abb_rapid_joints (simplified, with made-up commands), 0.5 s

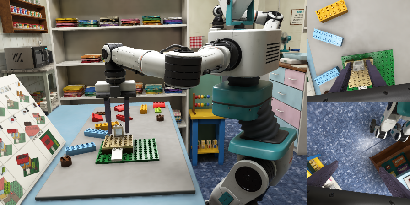R joints -7 114 30 112 -59 100 -147, 341 -377 1080, 0 0 -100, 0 100 0, 128. L joints 93 105 -88 119 -88 95 -33, 285 491 910, 0 0 -100, -74 -68 0, 46. Torso joints 319. Base. Camera -353 1082 1222, 61 -75 -25, -78 -62 -3
T_ROB_R: MoveAbsJ [-7.1,114.1,30.3,111.6,-59.1,100.2,-147.5], v10, fine, tool0;
T_ROB_R: g_MoveTo 128.0;
T_ROB_L: MoveAbsJ [93.5,104.7,-87.9,119.3,-88.3,95.1,-32.9], v10, fine, tool0;
T_ROB_L: g_MoveTo 46.5;
Set_torso [318.9];
Set_base [0.0,0.0,0.0];

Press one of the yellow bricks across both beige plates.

T_ROB_L: MoveAbsJ [94.8,104.0,-83.6,118.7,-85.9,100.1,-32.6], v60, fine, tool0;
T_ROB_L: g_MoveTo 47.9;
